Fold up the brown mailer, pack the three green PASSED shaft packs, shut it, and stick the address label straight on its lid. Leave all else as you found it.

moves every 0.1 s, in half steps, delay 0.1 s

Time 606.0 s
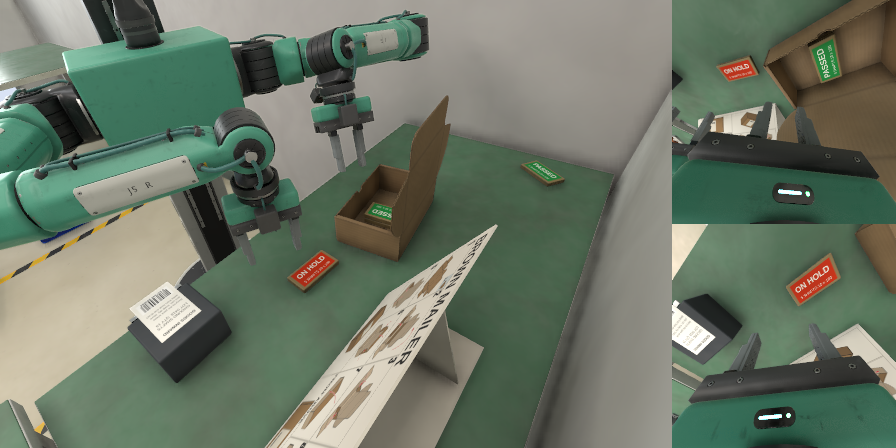C541 R466605354500600500593500536072e377555326 L504592398513593465594500534035e548554494

B502508458
B501506468
B501504479
B501502491
hold
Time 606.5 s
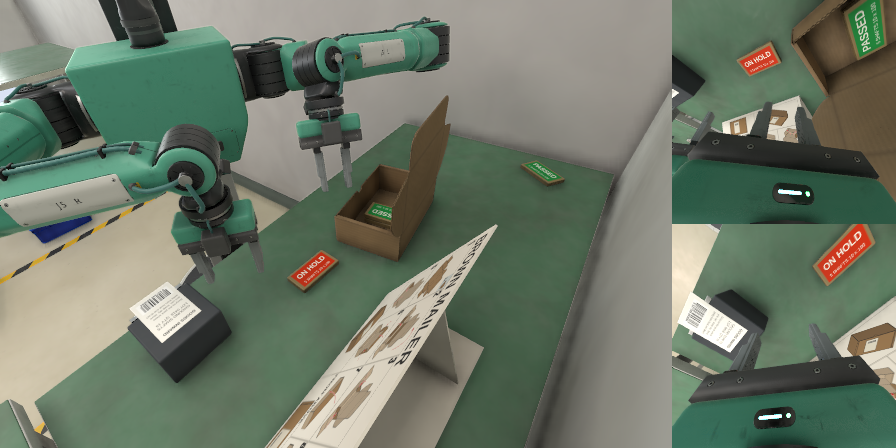C541 R453605345500600500597500522072e361555330 L497592384507593464598500520035e554554472

hold
hold
hold
hold
L509498520
L520498545503500500504
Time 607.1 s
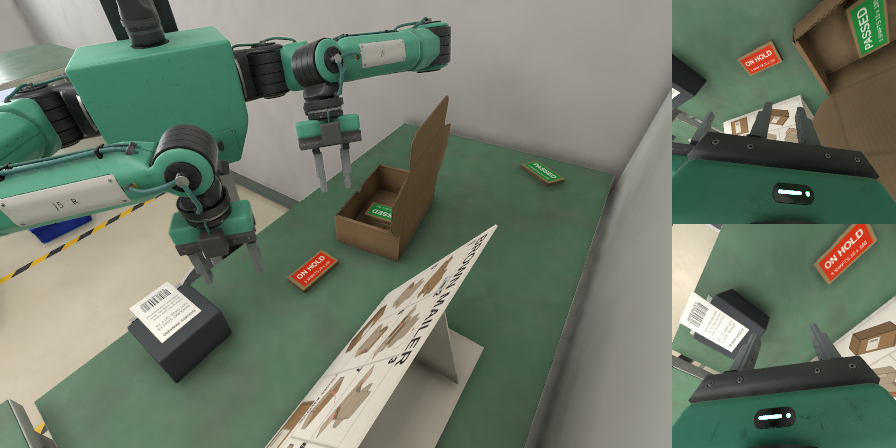C541 R453605344500600500598500522072e361555330 L497592383507593463598500519035e554554472

L534498569504500501500
L544498585504498501503
L551500596507498501500
L554500598507498501504
L558502596507500501500
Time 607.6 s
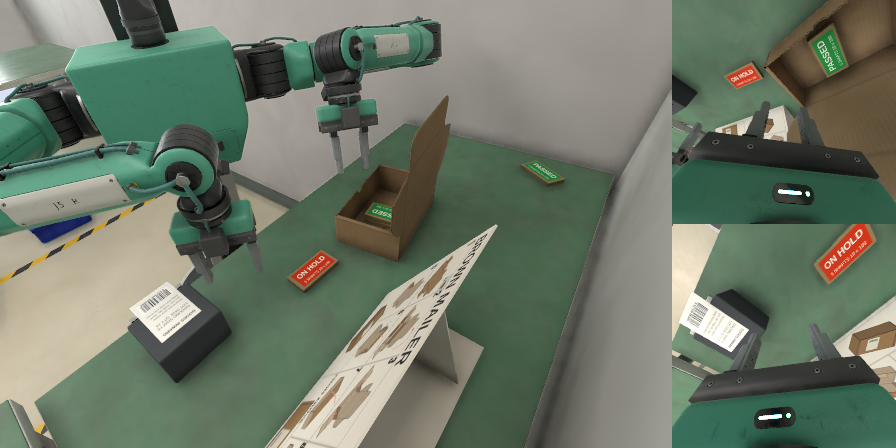C541 R453605345500600500597500522072e361555330 L509592404507594467598500520046e552559503

L561502593507500501504
L563504590507498501500
L569506587509498502503
L575508582509498502500e449520588
L579510577507498501504e451522573
